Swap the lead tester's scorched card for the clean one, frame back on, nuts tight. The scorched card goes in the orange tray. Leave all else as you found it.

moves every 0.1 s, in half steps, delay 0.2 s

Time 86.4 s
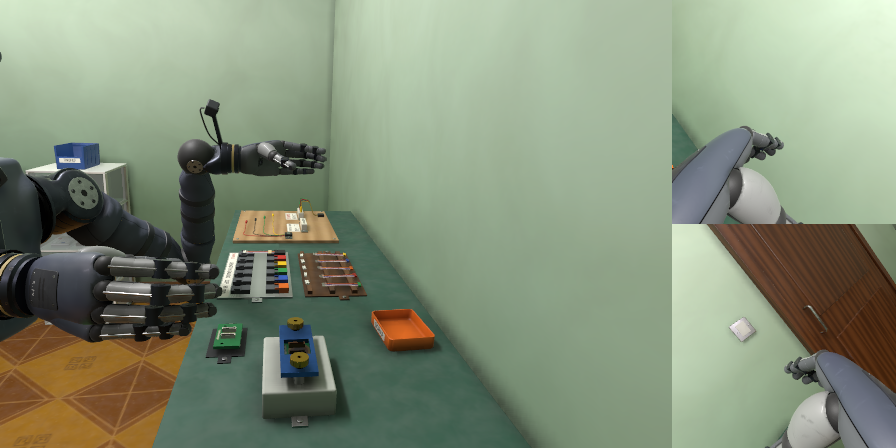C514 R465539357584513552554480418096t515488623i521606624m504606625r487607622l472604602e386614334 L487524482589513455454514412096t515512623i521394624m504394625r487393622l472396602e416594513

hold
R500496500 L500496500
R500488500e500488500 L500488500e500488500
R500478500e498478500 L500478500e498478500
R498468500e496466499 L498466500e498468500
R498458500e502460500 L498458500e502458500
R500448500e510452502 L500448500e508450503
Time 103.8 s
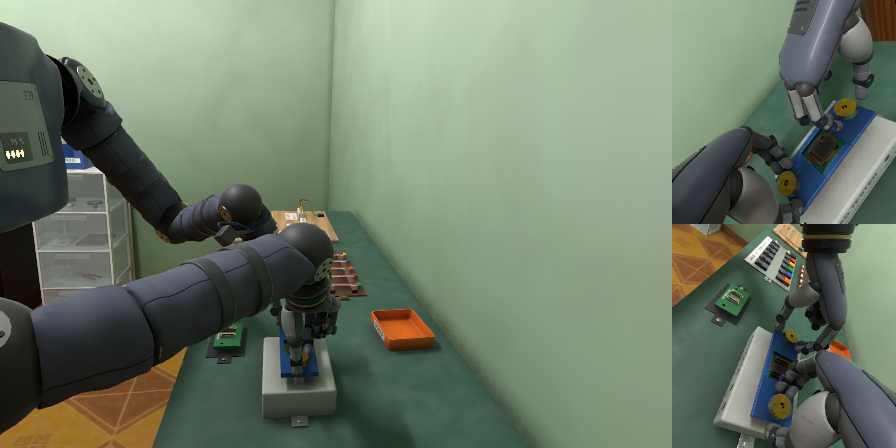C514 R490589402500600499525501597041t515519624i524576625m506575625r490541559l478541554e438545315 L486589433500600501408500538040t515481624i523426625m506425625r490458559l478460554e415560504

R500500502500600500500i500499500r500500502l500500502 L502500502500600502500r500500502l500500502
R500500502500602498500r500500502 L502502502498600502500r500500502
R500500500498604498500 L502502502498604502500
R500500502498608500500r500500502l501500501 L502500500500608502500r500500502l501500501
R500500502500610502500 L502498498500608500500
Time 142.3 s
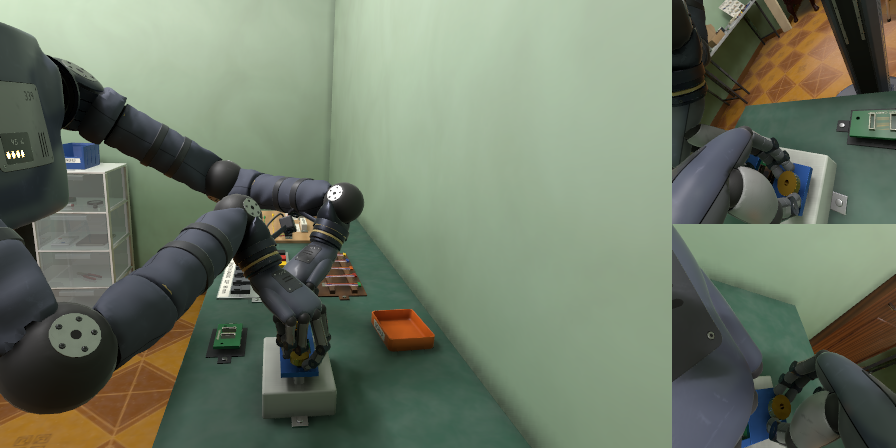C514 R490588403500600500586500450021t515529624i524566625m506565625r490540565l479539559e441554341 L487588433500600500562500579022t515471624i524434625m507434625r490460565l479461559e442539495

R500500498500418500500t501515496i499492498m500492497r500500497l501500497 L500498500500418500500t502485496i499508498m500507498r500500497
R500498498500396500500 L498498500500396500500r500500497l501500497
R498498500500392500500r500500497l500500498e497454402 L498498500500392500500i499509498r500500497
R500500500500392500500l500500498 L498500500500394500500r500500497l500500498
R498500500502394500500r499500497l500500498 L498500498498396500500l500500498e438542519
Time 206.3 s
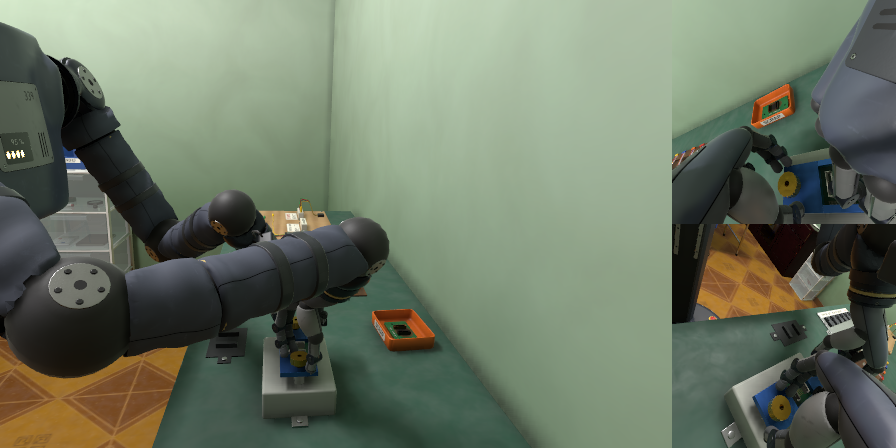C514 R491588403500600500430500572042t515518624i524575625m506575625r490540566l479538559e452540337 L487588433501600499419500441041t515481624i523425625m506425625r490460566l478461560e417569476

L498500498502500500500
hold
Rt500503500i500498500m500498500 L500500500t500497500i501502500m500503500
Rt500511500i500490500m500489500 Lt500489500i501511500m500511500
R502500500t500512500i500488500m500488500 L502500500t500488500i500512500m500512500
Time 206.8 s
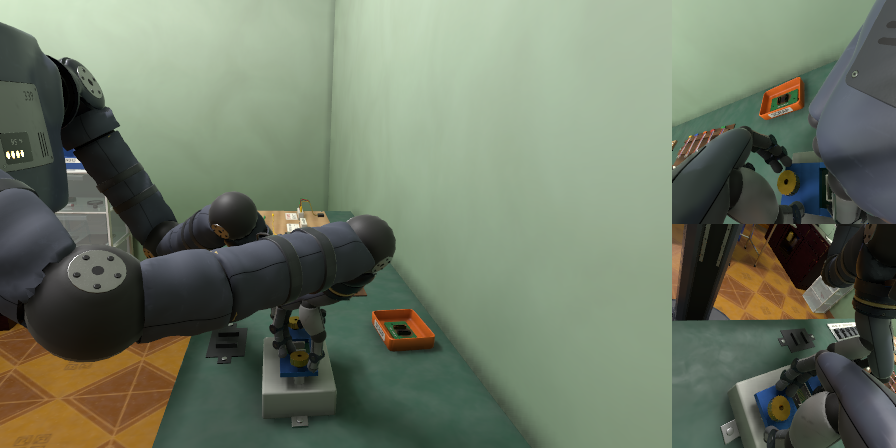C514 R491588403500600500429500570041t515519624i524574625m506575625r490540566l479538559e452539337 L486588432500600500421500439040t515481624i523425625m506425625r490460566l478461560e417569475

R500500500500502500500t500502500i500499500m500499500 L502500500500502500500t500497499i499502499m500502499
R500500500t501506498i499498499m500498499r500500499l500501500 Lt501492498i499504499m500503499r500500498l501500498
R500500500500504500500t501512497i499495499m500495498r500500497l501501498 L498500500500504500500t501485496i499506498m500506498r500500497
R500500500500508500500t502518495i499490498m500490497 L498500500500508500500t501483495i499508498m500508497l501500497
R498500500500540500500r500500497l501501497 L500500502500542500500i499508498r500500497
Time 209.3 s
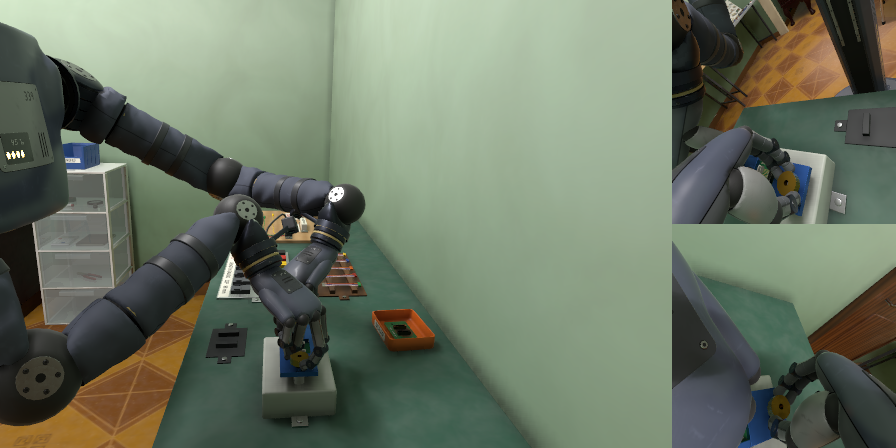C514 R490588403500600500584500446019t515530624i523565625m505564624r490543556l478542550e425568355 L487588433500600500565500576020t515470624i524436625m506435625r490458556l478458551e443538495

R502500500500448500500t500498500i500501500m501501500e503496444 L500500500500448498500t500502500i500498500m500498500
R502502500500410502500t500497500i500503500m500503500 L500500500500410498500t500502500i500497500m500497500
R500500500500394500500t500497500i500504500m500504500 L500500502500394500500t501503500i500496500m500495500
R498500500502392500500t500493500i500508500m500508500r500499502l500499501e509468392 L498500502500392500500t501508500i500492500m500492500r500501502l500501501
R498498498502396500500t500491500i500507500m500508501r500497503l501498505 L498500500500396500500t500508500r500503503l501503503e440524545
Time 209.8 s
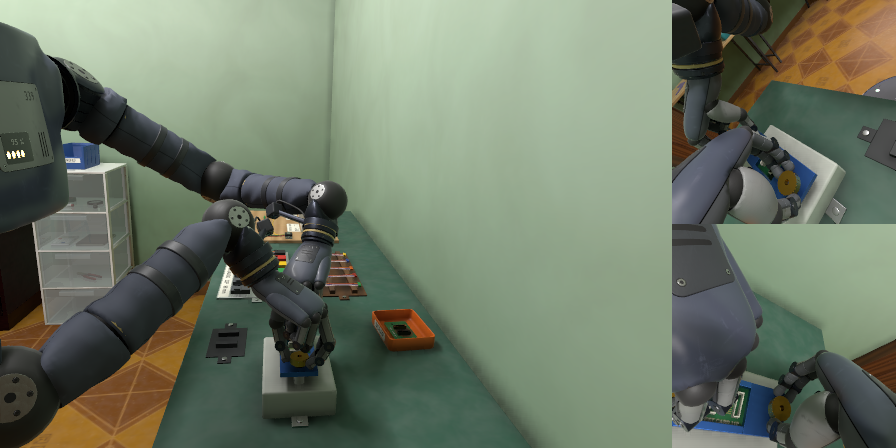C514 R491588403500600499600500501026t515526624i524568626m506567624r490543556l478542550e425566338 L487588433500600501513499599026t515473624i524432625m506432625r490458556l478458551e433542507

R501500496502400500500t500494501r500498506l500499504 L498500498498400500500i500495500m500495500r500501506l500501504
R500500498502402500500r500499504l501498504 L498500498498402500500r500501504l500501503
R502498498502402500500r500500503l500499504 L500500500500402500500r500500503l501501506
R502500498502398500500r500500502l501499504 L500500500500398500500r500500502e471554463
R502500498502396502500r500500502e545460507 L500500498500396500500r500500502
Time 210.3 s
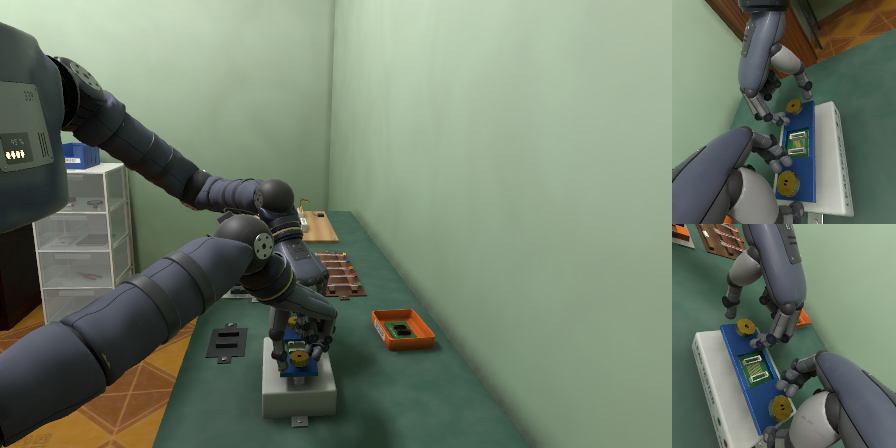C514 R490588403500600499558500582041t515518625i524575626m506575625r490540562l479539556e432554319 L486588433500600500427500569041t515481624i524425625m506425625r490460562l478460556e421550512

R502500498500394502500r500500502 L500500498502394500500r500500502
R502498500500392500500r500500502l500500501 L502500500502390500500r500500502
R502498500502390500500r500500502 L500502500502388500500r500500502
R502500500502390500500 L498502500502390500500
R500498502500410500500 L498502498502410500500e517516405
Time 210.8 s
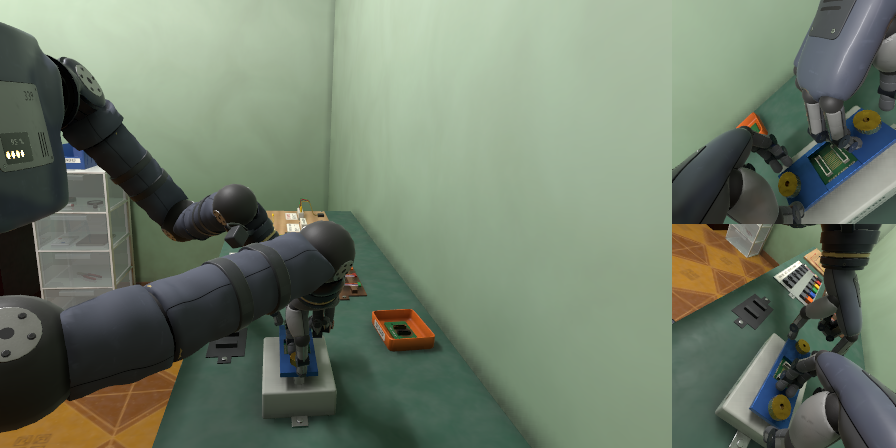C514 R491588403500600500462500593041t515518625i524575626m506575625r490540565l479539559e446544328 L487588433500600499403500476041t515481624i524425625m506425625r490460565l479461559e418564491

R500498502500454500500 L498502498502452502500
hold
hold
R500498500500500500500
R500500500
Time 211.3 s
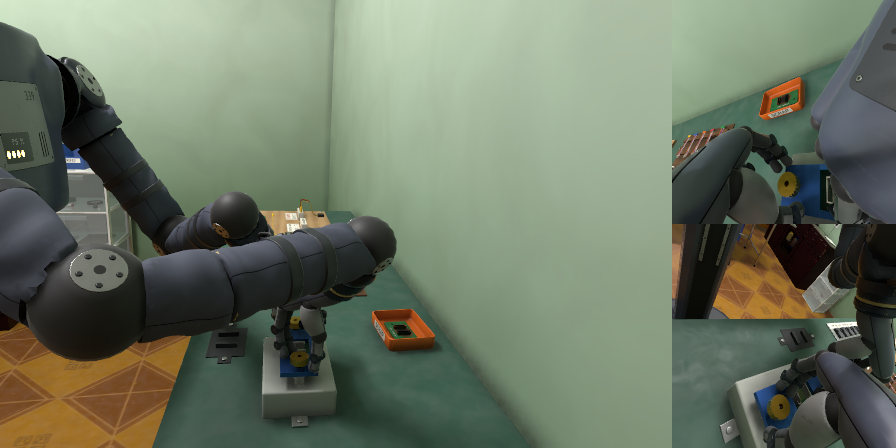C514 R491588403500600500429500570041t515518625i524575626m506575625r490540566l479539559e452539338 L487588433500600499421500439041t515481624i524425625m506425625r490460566l479461559e420566478

hold
Rt500509500i500492500m500492500 Lt500493500i500507500m500507500
Rt500513500i500488500m500488500 Lt500489500i500512500m500511500
Rt500504499i500496500m500497500 L498500500502502500500t500489500i500511500m500512500
R500500500498502500500t501508498i500496499m500496499r500500499l500500499 Lt500498500i500501500m500501500
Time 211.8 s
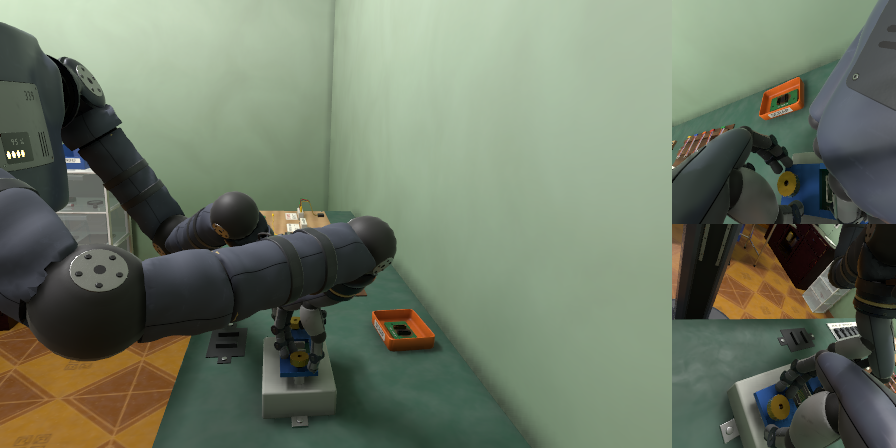C514 R491588403500600501429500570028t515525625i524568626m506568626r490540566l479539559e452539338 L486588432500600500421500439030t515476624i524431625m506431625r490460566l479461559e420566478

R500500500500504500500t501513496i499495498m500495498r500500497l501500498 L500500500500502500500t501494499i499502499m500502499r500500499l500500499
R500500500500504500500t502519495i499491498m500491497l501500497 L500500500500504500500t501488496i499506498m500505497r500500497l500500497
R498500500500524500500r500500497 L500500502500526500500t501485495i499508498m500507497l501500497
R498500502500566500500r500500497l501500497 L500500502498568500500t501485496i499508498m500508498r500500497
R498500500500598500500r500500497 L500498502498598500500r500500497l501499497
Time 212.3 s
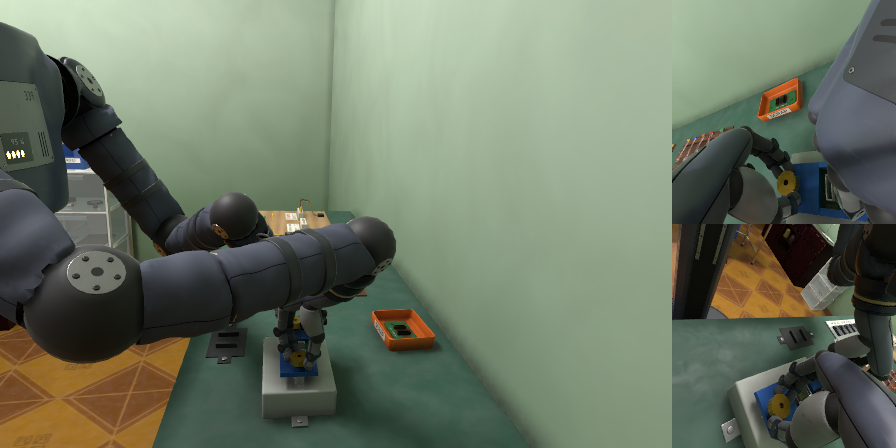C514 R491588403500600500435500576020t515530624i524565625m506565625r490540563l479539557e451540336 L486588432500600501416500446020t516471624i524436625m506435624r490460563l479461557e420566481

R498500500500610500500r500500497l500500498 L500498502500608500500e491460612
R498500502500610500500r500500497l500500498 L500500502500610500500r500500497l500500498
R498500502500606500500e439546464 L500500502498608500500r500499497l500500498
R498500502500604498500r499501498l500501498 L500500502498606500500
R500500502500604498500e450552510 L500500502498604500500
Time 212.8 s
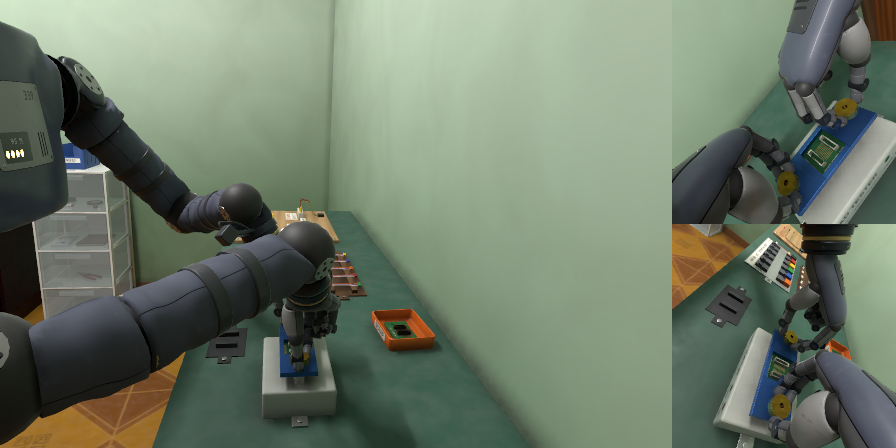C514 R490588402500600499525501597020t514530624i524565625m506565625r491540558l479539553e436550319 L486588433500600501408499539019t516471624i524437625m507436625r490460559l479461554e419556507

R500500502500602498500 L500500502498602502500t499485495r499499498l500499499
R500500502500600500500 L500500502498598502500
R502500502500598500500t504516495r500502499l500501499 L502500502498598502500
R502500502498602500500 L502500500498602500500r500499499l500499499
R502500502498608500500e493530598 L502500500498608500500
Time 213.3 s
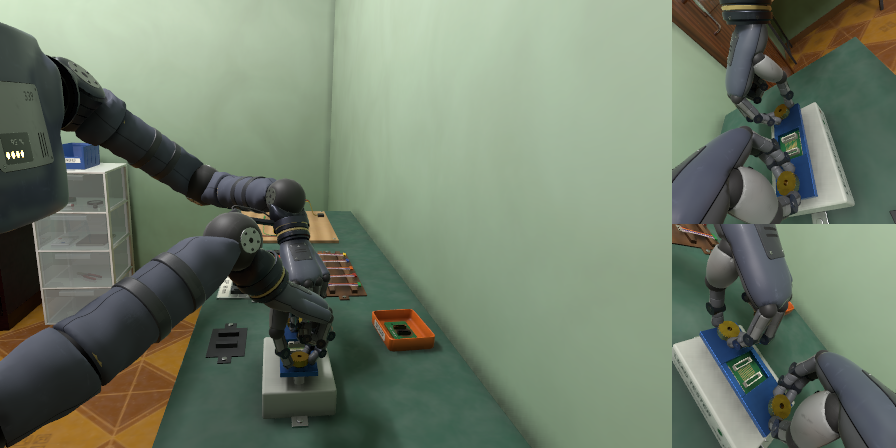C514 R490588403499600501593500536020t514530624i524564625m506565625r490541557l479540552e425563328 L486588433500600501477499597019t516470624i524436625m507435625r490459557l479459552e428543512

R502500502498610500500e504516604 L502500500500610502500
R502500502496608499500 L502500498500608502500
R502500502496574499500 L500498498500574502500
R502498502498530500500 L500498498500530500500
hold
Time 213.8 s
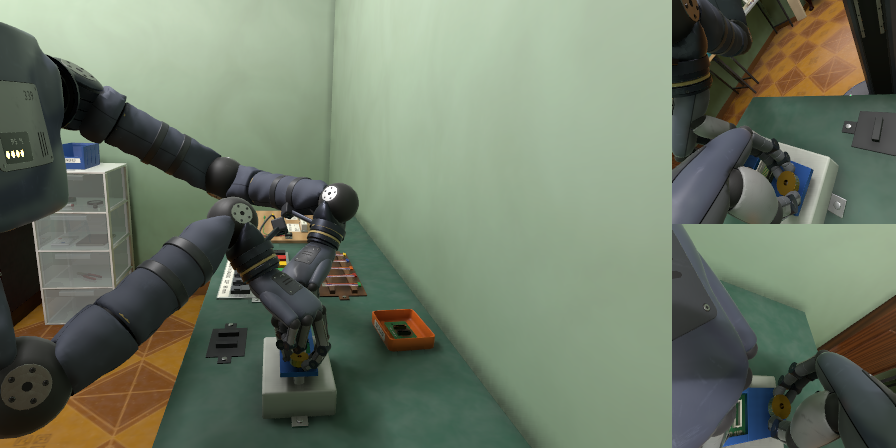C514 R490588403500600501586500449020t514530624i524564625m506565625r490542556l478541551e425568353 L487588433500600500563500578019t516470624i524436625m507435625r490458556l478458551e443537496

hold
R502500500498500502500t504514496i499494498m500494498r500501499l500501500
Rt504515496
Rt503509498i499496499m500496499 Lt499491498i500504499m500504498r500499500
R500500500500494500500t500502500i500499500m500499500r500499500l500499500 L500500500500496500500t500499500i500501500m500501500r500499500
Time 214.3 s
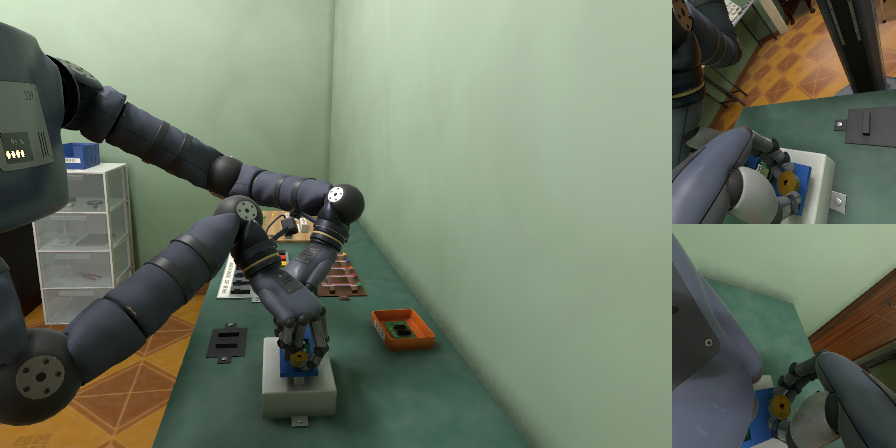C514 R490588403500600500584500446020t514530624i524564625m506565625r490543556l478542551e425568354 L487588433500600500564500576019t516470624i524436625m507435625r490458556l478458551e443537496

R502500500500474500500t500499500i500501500m500501500 L500500500500476500500t500501500i500499500m500499500r500501500
R502500500500436500500t500498500i500503500m500503500e503494432 L500500500500436500500t500502500i500497500m500497500r500501500
R500500498500404500500t500497500i500504500m500504500 L500500502500404500500t500503500i500496500m500496500
R498500498500392500500t500494499i500507500m500506500r500500502l501500501 L500500502500392500500t500506500i500493500m500493500r500500501l500501501
R498500498500392500500t500492500i500508500m500507500r500499502 L498500500500392500500t500508500i499491500m500492500r500502503l501502503
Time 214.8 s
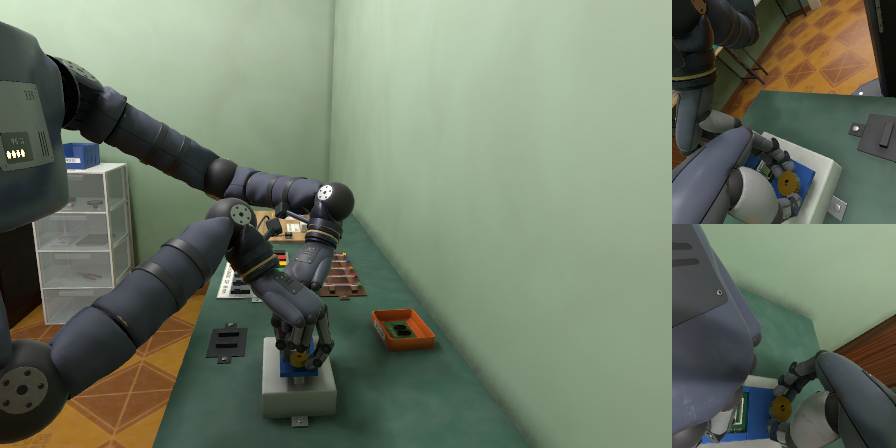C514 R491588403500600500599500487026t514526624i524567625m506568625r490542556l478541551e425567341 L487588433500600500527500596026t515473624i524433625m507432625r490458556l478458551e436540505

R498500498500396500500r500499506l501499505 L498500498498398500500i500493500r500501506l501502505
R500500498500400500500r500499504l500499504 L498500500498402500500i500497500r500501504
R500500498502404500500 L498500500500404500500r500500503e461536504
R502500498502404502500t501500500r500500502l500500502 L500500498500404500500r500500502l500500502
R502500498500400502500 L500500498500400500500r500500502
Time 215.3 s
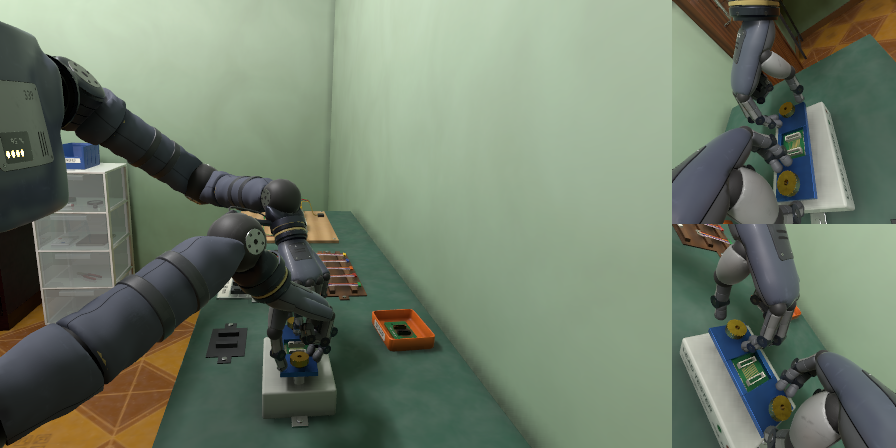C514 R490588403500600499568500573041t514518624i524575625m506575625r490541561l478540556e430556320 L486588433500600500437500578041t515481624i524425625m507424625r490460562l479461556e423546514

R502498498502398500500r500500502 L500500500500396500500r500500502l500500502
R502500498502394500500r500500502l500500502 L502502500502394500500r500500502l500500502
R502500500502390500500r500500502 L502502500502390500500r500500502
R502498500500390502500r500500502 L500502500502388500500r500500502
R500498500500390502500r500500502l501500501 L498502498502390502500e520530386
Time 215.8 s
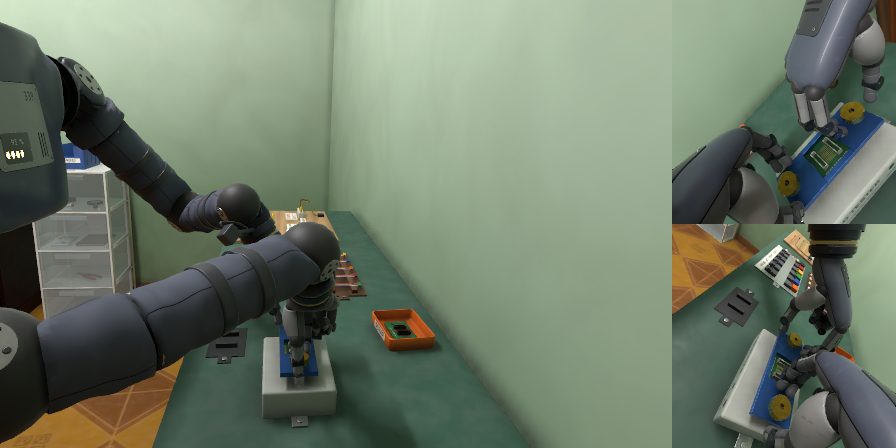C514 R491589403501600500478500598041t515518624i524575625m506575625r490541564l478540558e444545325 L487588433500600499400500492042t515481624i524425625m507424625r490460565l478461559e419561497

R500498502502418500500l501499501 L498502498502418502500
R500498500500462500500 L498500500504462503500
hold
R500500500 L498500500502500500500
L498500498500500500500
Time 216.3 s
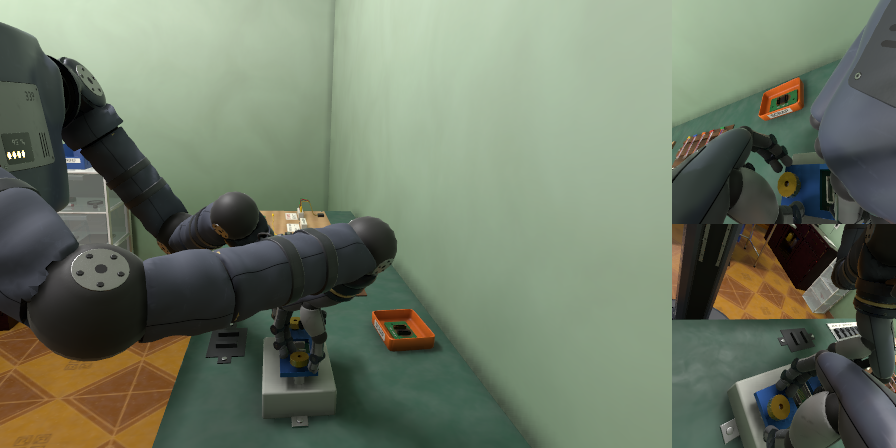C514 R491588403500600500428500570041t515518624i524575625m506575625r490540566l479539560e452539337 L487588433500600500421500439042t515481624i524425625m507424625r490460566l478461559e422565480

hold
hold
Rt500505500i500496500m500495500 Lt500496500i500505500m500505500
R498498500500502500500t500512500i500489500m500488500 Lt500489500i500512500m500512500
Rt500512500i500489500m500488500 L500500500500502500500t500489500i500512500m500512500
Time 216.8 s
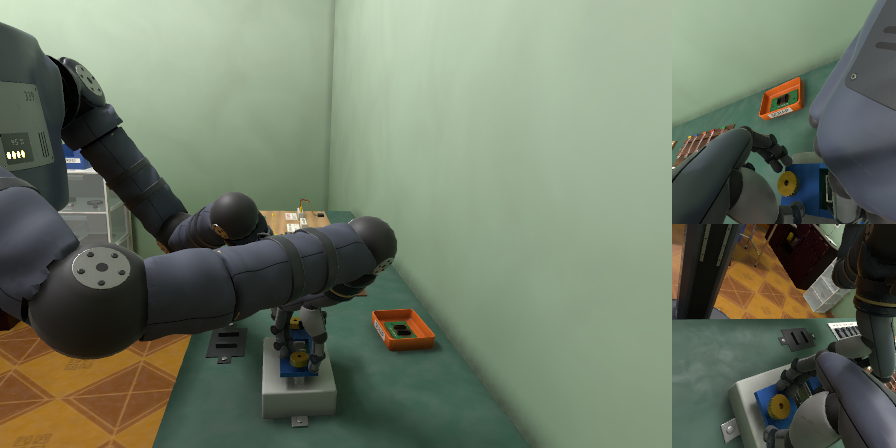C514 R491588403500600500428500570039t515519624i524574625m506574625r490540566l479539560e452539338 L486588432500600500421500439040t515481624i524426625m507425625r490460566l478461559e422565480

R500500500500502500500t500502500i500499500m500499500 Lt500499500i500501500m500501500
R500500500500504500500t500506498i500498499m500498498r500500498l500500499 L500500502500504500500t500495499i499502499m499502499r500500499l501500499
R500500498500512500500t501512496i499496498m500495497r500500497l500500497 L500500500500514500500t501488496i499505498m499505497r500500497l501500497
R500502500500550500500t501515496i499492499m500492498l501500497 L500502500500550500500t501483496i499509498m499509497
R498500500500588500500r500500497 L500500502500588500500r500500497e487476593
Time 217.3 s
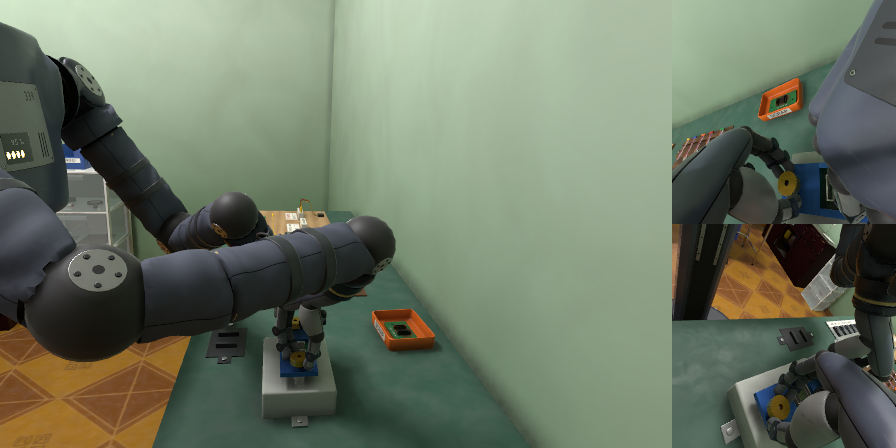C514 R491588403500600500432500573021t515529624i524566625m506566624r490540565l479539558e452539336 L486588432500600500418500443022t515472624i523435625m506435625r490460565l479461558e422565481

R498500500500606498500t502514496i499493498r500500497l501501497 L500500502500606500500t501485496r500500497l500500498
R498502500500610500500t503515496i499493498m499493498 L500500502500610500500i499508498l500500498
R498502502500608500500r500500497l500500498e441540452 L500500502498610500500r500500497l501499498
R498502502500606500500r499500497l500500498e438552480 L500500500498606500500r500500497l501499498
R500500502500602498500l500500498 L500500502498602500500
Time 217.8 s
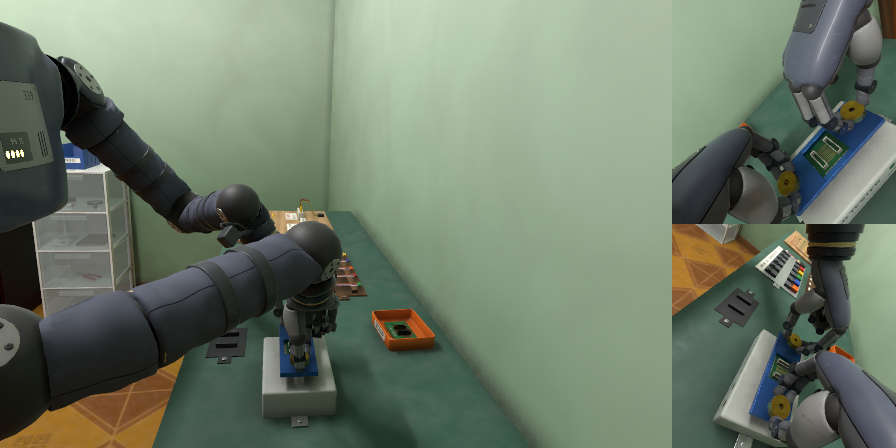C514 R490588403500600499518501598019t514530624i524565625m506564625r491540560l479540554e438548320 L486588433500600501405500532020t516471624i524435625m505436624r491460561l479460555e419555506

R500502502500598498500r500501498l500501498 L500500500498598502500r500499498l500500498
R500502502500596500500 L502500500498596502500e540446518
R500500502500594500500 L502500500498594500500
R500500502498596500500r499501499l500501499 L502500502498594500500r499499499l500499499
R500502502498602500500 L502502500500600500500
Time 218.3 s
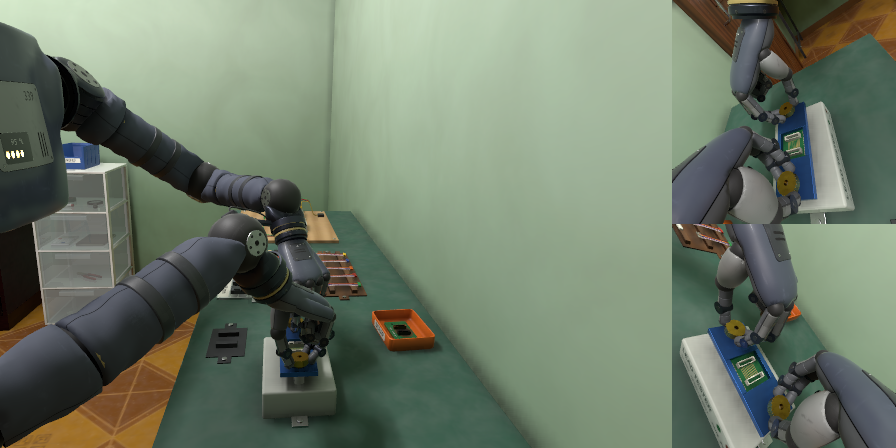C514 R490588403500600500589500546019t514530624i524565625m505563625r491541558l479540552e427561326 L486588433500600501468500595020t516471624i524436625m505436624r491459558l479460552e428541514

R500502502498608500500e494528602 L500502500500608500500
R500502502498610500500t504515495r500501499 L500500500500612500500t500486496m501505498r500499499l500499499
R500500502498598502500 L500500500500598502500
R500500502498556502500 L500500500500556502500
L500500500500518500500
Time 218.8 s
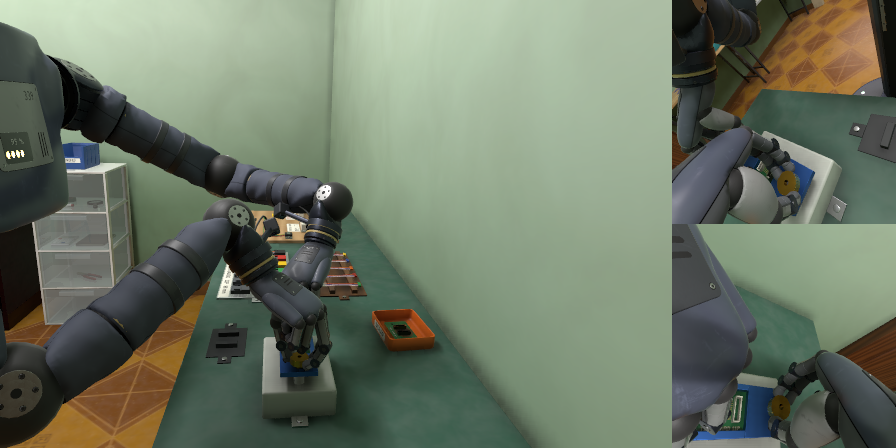C514 R490588403500600501589500453019t515530624i524565625m505563625r490542556l478541551e425568351 L487588433500600500558500581020t516471624i524435625m506436625r490458556l478458551e443536498

R500500502498502500500 Lt499489497i499507498m500504499r500499499
Lt499491497i499506498m500503499
Lt500490497m500504499
Rt502510498i499496499m500497499 Lt500494498i499504499m500502499
R500500502500496502500t500502500i500499500m500499500 L500500500500496500500t500498500i500501500m500501500
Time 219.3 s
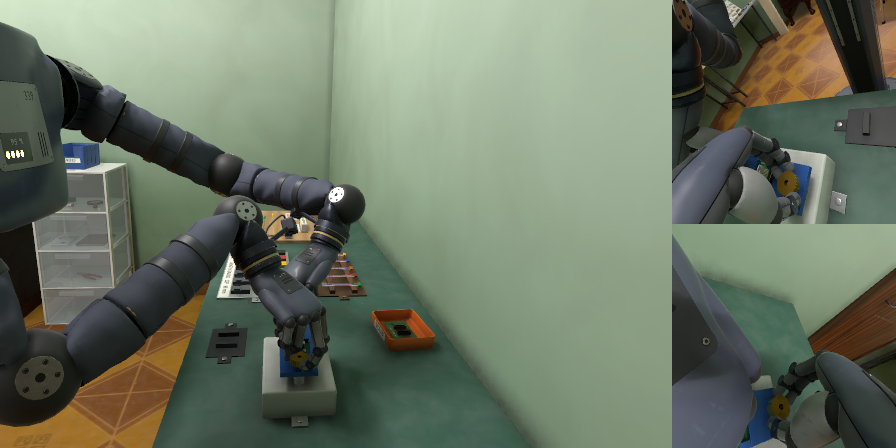C514 R490588403500600500585500447019t515530624i524565625m505563625r490542556l478541551e425568354 L487588433500600500565500576020t515471624i524436625m507436625r490457556l478458550e444536496

R500500502500480502500t500499500i500501500m500501500e506496477 L500500500500480500500t500501500i500499500m500499500
R500502500500440500500t500498500i500502500m500502500 L500500500500440500500t500502500i500497500m500497500
R500502500500406500500t500497500i500503500m500503500 L500502500502406500500t500503500i500496500m500496500
R498500500500394500500t500495500i500506500m500506500r500500501l500500501 L498500502500394500500t501505500i500494500m500495500r500501501l500500501
R498498498500394500500t500491500i500508500m500509500r500500503l500500503e512466397 L498498500498396498500t500507500i500492500m500493500r500501502l501503503
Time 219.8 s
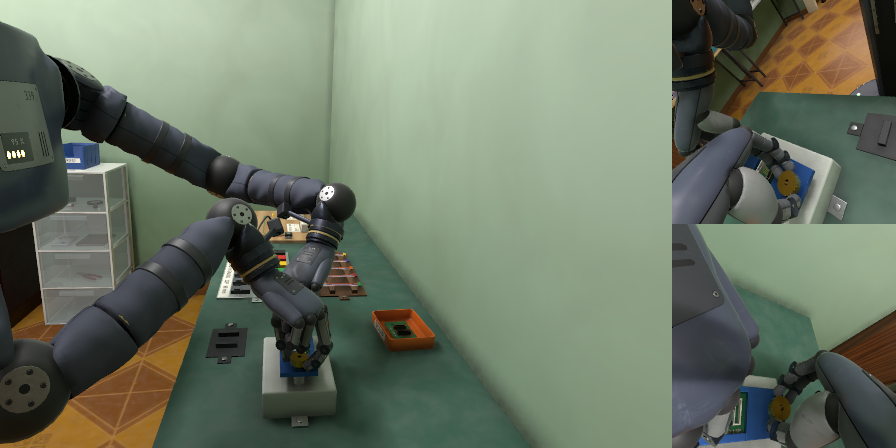C514 R490589403500600500599500484025t515526624i524567625m505566625r490542556l478541551e425567342 L487589433499600501529499596026t515474624i524433625m507433625r490457556l478458550e437539505

R500500498502400500500t500493500m501508500r500499503l500499503 L498498498498400498500m500494500r500502506l501502505
R502500498502406500500r500498507l501498505 L498500498500406500500t500504500r500501504l500501503e455520527
R500500498502408500500l500499503 L498500500500406500500l500500505
R500500498502406500500r500500504l500500503 L500500500500404500500r500502503
R502500498500402500500r500500502l500500502 L500500498498402500500r500502503l500501504
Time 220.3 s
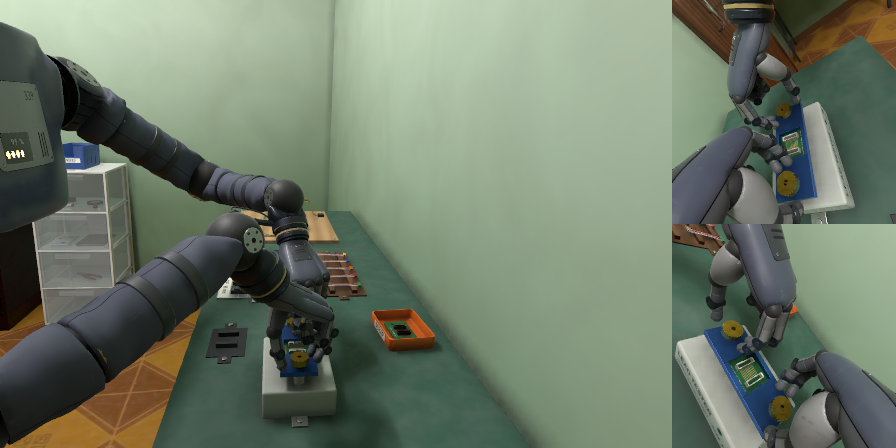C514 R490589403500600499572500570041t515519624i524575625m506575625r490540563l478540556e430556320 L486589433500600501441499581041t515481624i524425625m507425625r490459561l478460555e424544515

R502498498500398502500r500500502 L500500498500398500500r500501503l500500502
R502498498502396502500e548468530 L502502500502394500500
R502500498502392502500l501500501 L502500500502392500500r500499501
R502500500502390500500 L500500498502390500500r500499501
R502498502502390500500 L500500498502388500500r500499501
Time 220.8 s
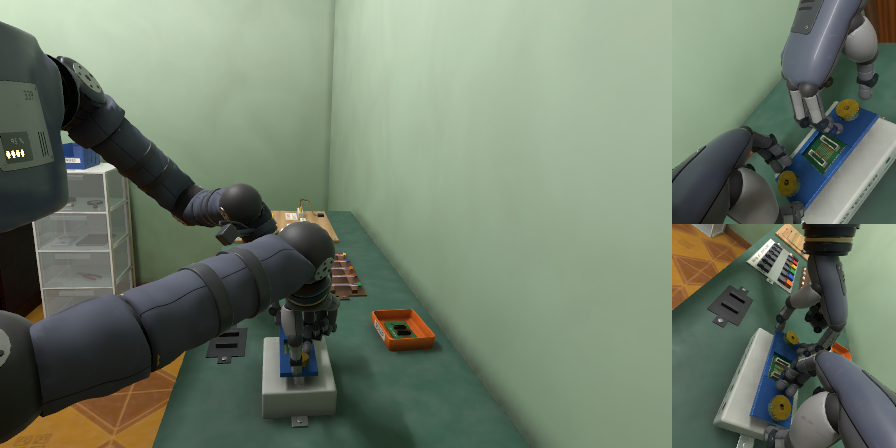C514 R490589403500600499485501599042t515518624i524575625m506575625r490540566l478540558e443545324 L486588433500600499400500499041t515481624i524425625m507425625r490461564l478461559e421558501

R502498502500406500500 L498502500502406500500r500500501
R500498500500448500500 L496502499502448500500
hold
Rl500499501
hold
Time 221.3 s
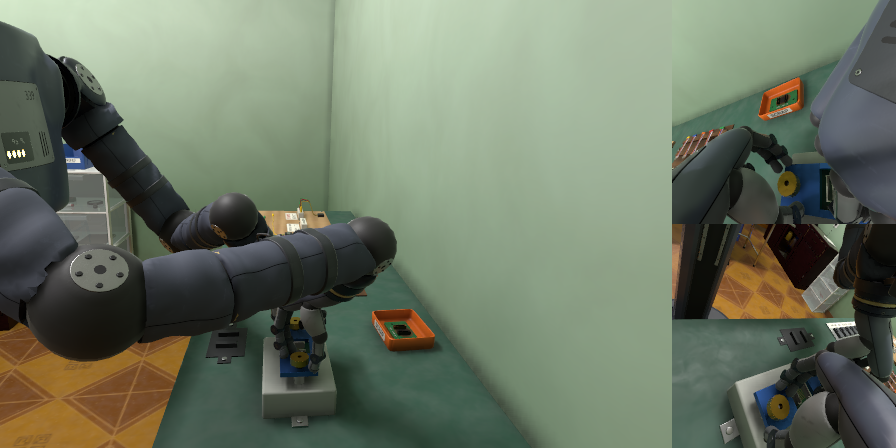C514 R491588403500600501428499570042t515518624i524575625m506575625r490540566l479540559e452539337 L486588433501600499421500439041t515481624i524425625m507425625r491460566l478461559e422564481

Rt500506500i500494500m500493500 Lt500494500i500506500m500506500
Rt500512500i500488500m500488500 Lt500489500i500512500m500512500
Ri500488500m500488500 L500500500500502502500t500489500i500512500m500511500
R500500500500502500500t501505499i499498499m500498499 Lt500498500i499501500m500501500
Rt502515496i499494498m500494497r500500498l500501498 L500500500500502500500t501491498i499504499m499504498r499499499l501500499
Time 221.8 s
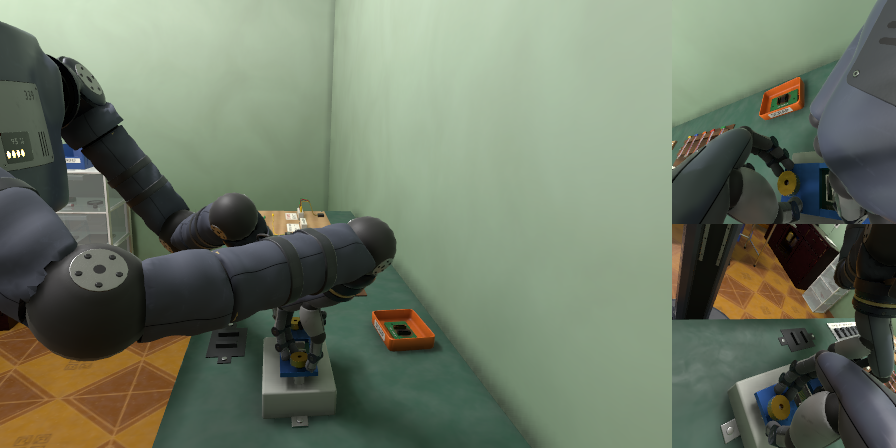C514 R491588403500600500429500570023t515527624i524565626m506565625r490540566l479539560e452539337 L486589433500600500421500439023t515472624i524434626m507434626r491460566l478461559e423564481

R500500500500504500500t503527490i498488496m499489495r500500497l501500497 L500500500500504500500t502478492i498510496m499510495r500500497l501500497
R498500500500522500500t503531488i498484495m499486494l501501497 L500500500500522500500t503470488i498515495m499515494r500500497
R498500500498562500500t504530488i498484495m499485494r500500497l501501497 L500498500500562500500m500513494r500500497e495484568
R498500500498596500500r500500497 L500498500500596500500t503471488i498515495m500514494r500500497l500500498
R498500500500610500500t505530487l500500498 L500498502500610500500r500500497l500500498
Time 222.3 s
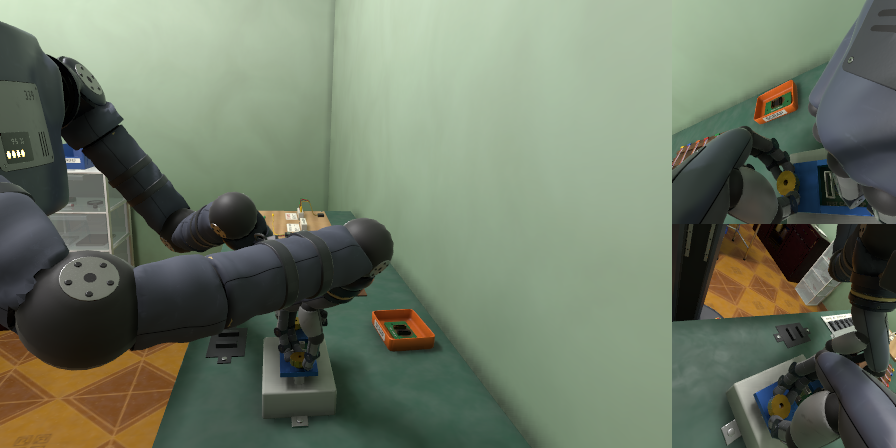C514 R491589403500600500446500584018t514530624i524564625m505563624r490540563l479540556e449542332 L486589432499600500409500458018t515469623i523436625m506436624r490460562l479461557e422563488

R498500500502610498500r500500497l500500498 L500498500498610500500t503471488r500500497l500499498e492446602
R498500502502608498500t505529488m500487495l500500498e440540458 L500498500498608500500r500499497l500499498
R498500502500604500500t505527489i497486495m500488495r500501497l500501498e442550485 L500498500498606500500
R498500502500600500500t504526490m500489495l500501498 L500498500498600500500r500499498l500499498
R498500502500596500500t504524491i498488496r500501498 L500498500498594500500e528442531
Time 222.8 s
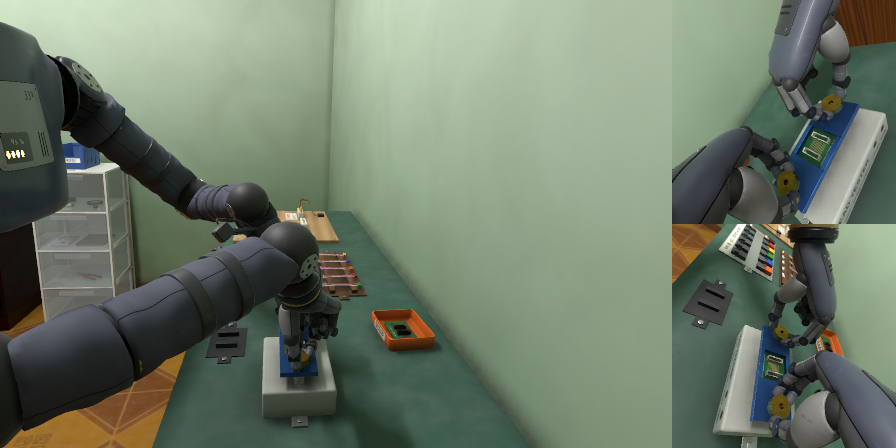C514 R490588403500600499542501591018t514530624i524564625m505563624r490540559l479540553e434552319 L486589433499600501416499555018t516469623i524436625m506436624r490459558l479459553e422549512

R500500502500592498500t504523492m500490496l500501499 L500498500498592500500
R500500502500592498500r499501499l500501499 L500498500498592500500t502471488r499499499l500499499
R500500502498596500500t504522492i498489496m500491496 L500500500498594500500
R500500502498602500500r500501499 L500500500500600502500
R500500502498606500500r500501499e499526599 L500498500500606502500m500514495r500498499
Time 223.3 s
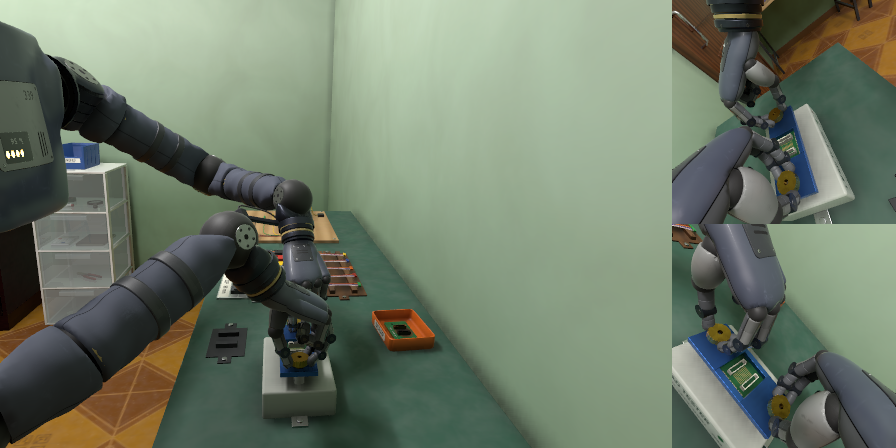C514 R490589403500600500597500526018t514530624i524564625m506563624r490542557l478542551e426564330 L487589433500600501488499599018t516469623i524436625m506436624r490458556l478458552e431538513

R502500502498608500500t504525491i498487496m500489496 L500500498500608500500t501474490i498514496m500512496l500500499
R500498502498594500500t505528489i498486495m500488495 L500498498498592500500m500513495
R500498502498552500500t505529489 L500498500498552500500t501479493i498511497m500510496
R500500502498516500500 Lt501478492m500511496
R500498502t505528490i497487496 Lt501479492m500510496
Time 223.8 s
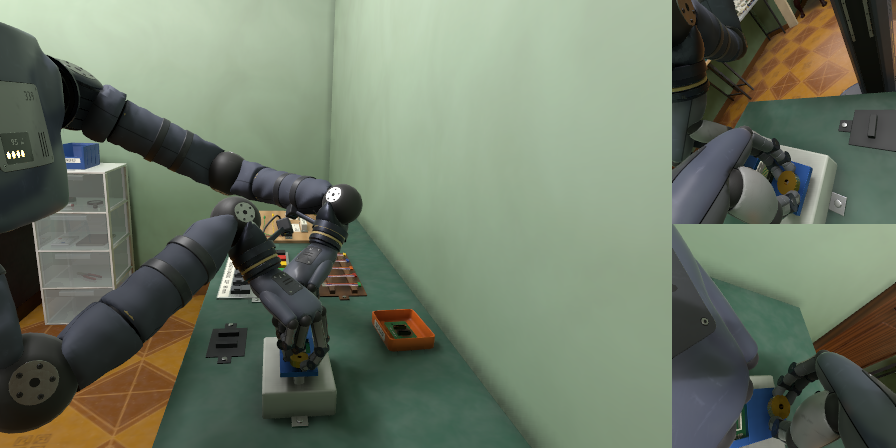C514 R490589403500600500585500447018t514530624i524563625m506563624r490543556l478542551e425568353 L487589433500600499564501577018t515469624i524436625m506436625r490457556l478458551e444535497

Lt500483494i498509497m500508497
Rt505526490
Rt504522492i498489496m500490496 Lt500485495i498508497m500507497
R500500502500496500500t502509498i500495499m500496499e505496493 L500500500500496500500t500494498i499503499m500503499
R502500502500490500500t500499500i501500500m500501500 L500500500500490500500t500501500i500499500m500499500
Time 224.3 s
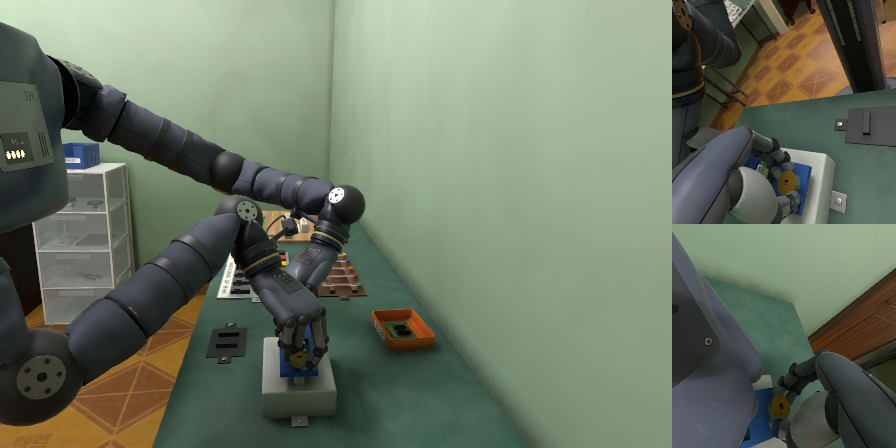C514 R490588403500600500585500447018t514530624i523564625m506563625r490543556l478542551e425568354 L487589433500600500565500576019t515470623i524436625m506436625r490457556l478458551e444535497

R502500500500458500500t500498500i500502500m500502500 L500500500502458500500t500501500i500498500m500498500
R500500500500416500500t500498500i500503500m500503500 L500500500502418500500t500502500i500497500m500497500
R498500500500396500500t500497500i500504500m500504500 L498500502500398500500t501503500i500496500m500496500
R498500500500394500500t500491500i500509500m500510500r500500503l500499503e508470394 L496498499498394498500t501510500i500492500m500491500r500502504l501502503e440510572
R498500498502398500500r500499504 L496498497498396498500r500501503l500501503e443516554
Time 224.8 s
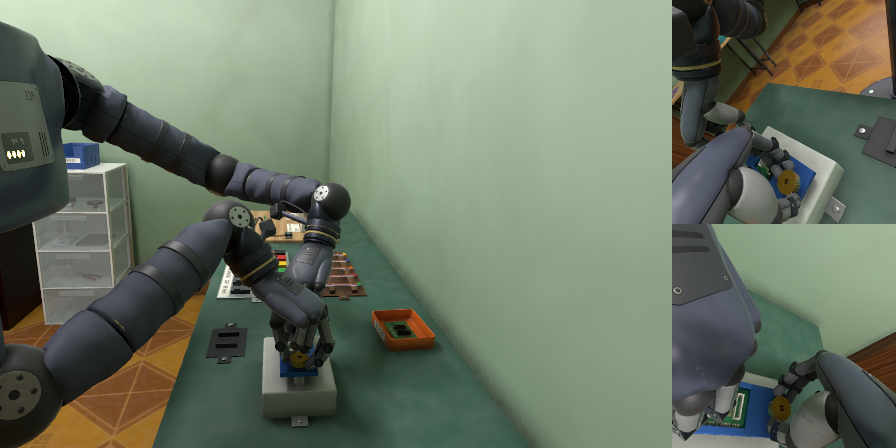C514 R490589403500600499600500496026t514526624i524567625m506567625r490543556l478542551e425566339 L487589433499600501518499598026t515473624i524432625m506432625r490457556l478458551e436538507

R501500496502400500500t501494500r500498507l501498506 L498500498498402500500t500506501r500502507l501503504e443538528
R500500498502402500500t501498500l500499503 L500500500498404500500r500501504l501501505e450548506
R502498498502404500500r500500503l500500503 L500500502500404500500r500500504l500500503
R502498498500404500500r500500502l500500502 L500500500500402500500r500500502l500500503
R502500498500400502500r500500502e543458499 L500500498500400500500r500500502
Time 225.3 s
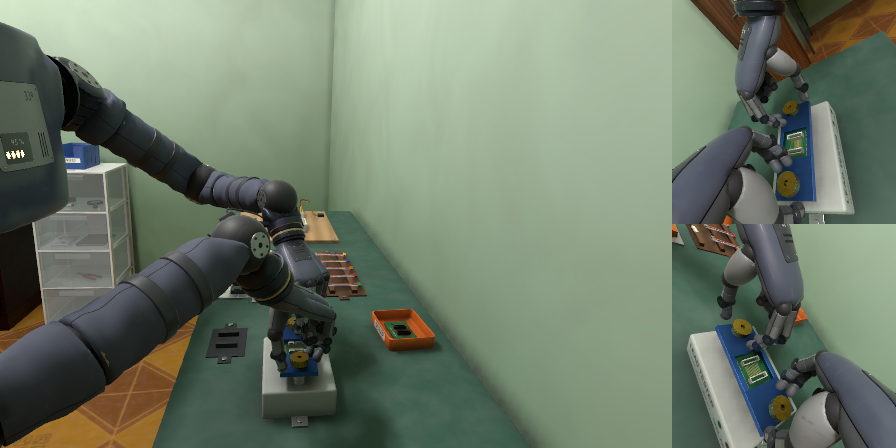C514 R490589403500600499563500578042t515518624i524575625m506575625r490541563l478540557e432554319 L486589433500600500432500573042t515482625i524425625m506425625r490459563l479460557e422546514

R502500498502396502500 L500500498500396500500r500500502
R502498500502392502500r500500502l501500501 L500502498502392500500r500500502l501500501
R502498500502390500500 L500500498502390500500r500501501l501500501
R500500500502390500500l500499501 L500500500502388500500r500501501
R500498500500398500500l500499501 L498502500502396502500l500500501e519526390
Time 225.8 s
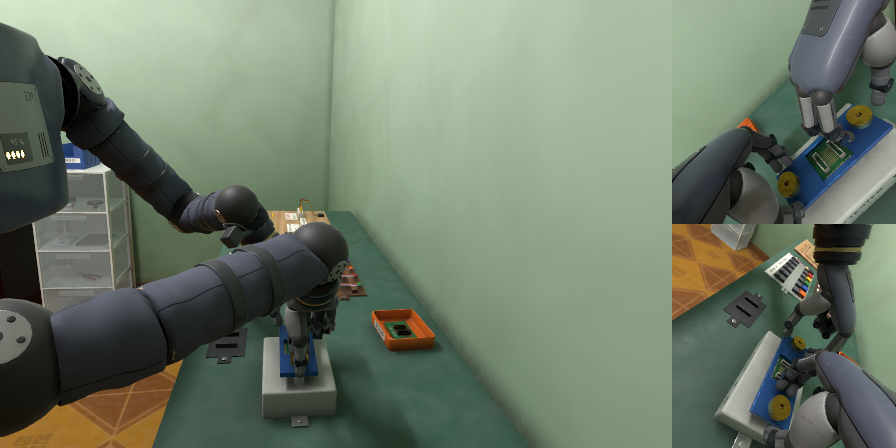C514 R491589403500600500470500595042t515518624i524575625m506575625r490541566l479540559e445544326 L487588433501600499401500484042t515482625i524425625m506425625r490459566l479461559e420561496

R500498500500436500500 L496502497502436502500
R502498500500476500500 L498500498504476503500
R500500500
hold
Rt500504500i500496500m500496500 Lt500495500i500504500m500504500
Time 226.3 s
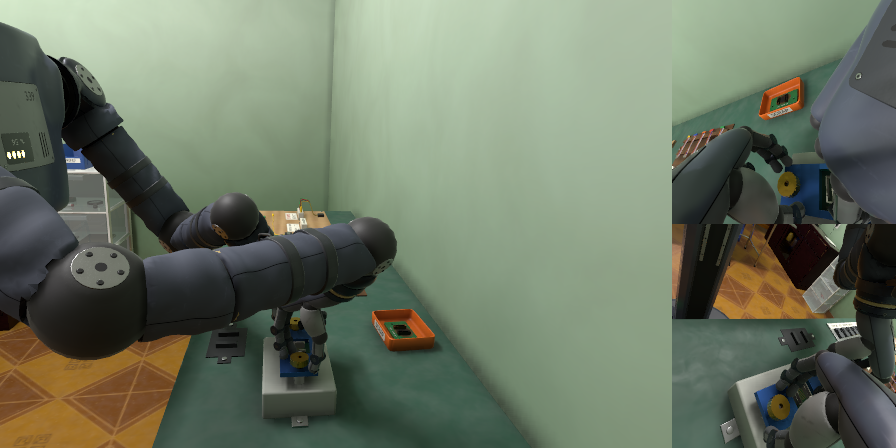C514 R491588403500600501428500570042t515518624i524575625m506575625r490541566l478539560e452539337 L487588432500600500421500438042t515482625i524425625m506425625r490460566l479461560e423565481

Rt500512500i500489500m500489500 L498502500500502500500t500487500i500512500m500512500
Ri500489500m500489500 Lm500512500
R498500500500502500500t500501500i500499500m500499500 L500500502500502500500t500495499i499502500m500502500
Rt501508498i499497499m500497499r500500499l500500499 L500498500500502500500t501486495i499506498m499506497r500500498l500500498
R500500500500504500500t502518495i499492498m500493497r500500497l501500497 L500500500500504500500t502474490i498512496m499511495r500500497
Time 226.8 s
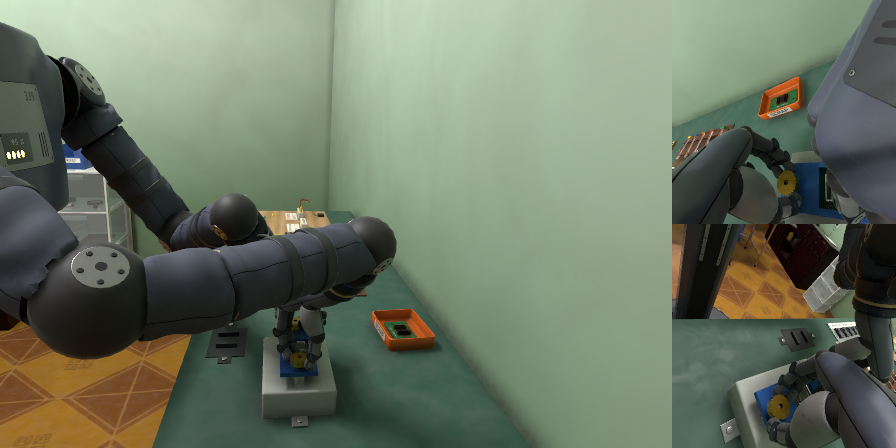C514 R491588403500600500429500570024t515527624i524566625m506566625r490541566l478539560e452539337 L486589432500600500420500440023t515472625i524435625m507434626r490460566l479461560e423565481

R500500500500514500500t503527491i498486496m500487495 L500500500500512500500t503468487i498516495m499515494l501500497
R498500500500548500500t502526490i499487496m500488495r500500497l501501497 L500498502500548500500r500500497
R498500500498586500500t503527490i498487496m500487495r500500497l501501497 L500498502500586500500m500514494r500500497l501499497
R498500500500604500500i498486496 L500498502500604500500t502469487r500500497e487462607
R500500500500608500500t504530487i497485495m499485494r500500497l500500498 L500498502498608500500r500500497l500500498
